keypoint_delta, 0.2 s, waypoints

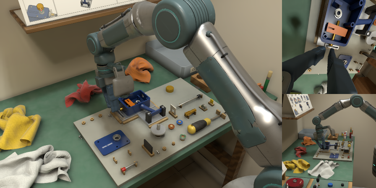R -95 629 744, 14 97 -21, 55 -26 -80, 12. Base. Camera 695, 0 60 80, 100 0 0

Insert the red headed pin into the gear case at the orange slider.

R499486500 B500500500
